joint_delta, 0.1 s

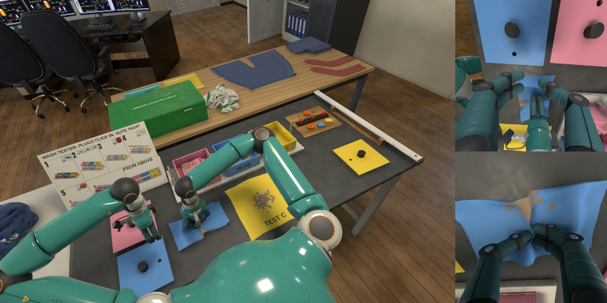R joints 134 36 -88 108 104 -77 8, 392 55 15, -1 0 -100, -1 100 0, 1, tips 0 -8 142, 12 10 144, -12 10 144. L joints 139 88 -81 132 -61 91 75, 367 204 131, 0 0 -100, 100 1 0, 22, tips 0 20 145, 12 -19 146, -12 -19 147. Torso joints 337. Base. Camera -85 67 850, 66 -24 -71, -42 -90 -9

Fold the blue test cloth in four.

R499499498500499500500511t500492504i500505503m500506503 L500500500500500500500500t500500500i500500500m500500500 B500500500
